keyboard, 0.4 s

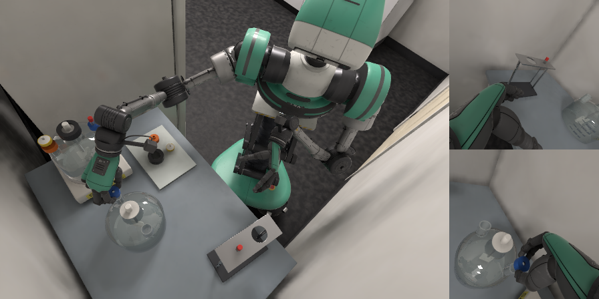R -217 684 257, -1 100 0, -32 0 -95, 23, tips 15 28 124, 24 66 125, 6 67 125, -11 42 56, -22 42 51. L 182 742 364, -82 48 -32, -40 -9 91, 96, tips 15 12 123, 21 -106 124, 4 -106 125, -13 -107 122, -28 -104 102. Base. Camera 893, 11 85 52, 99 -13 0

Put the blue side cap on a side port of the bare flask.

R> f35 e7 x15
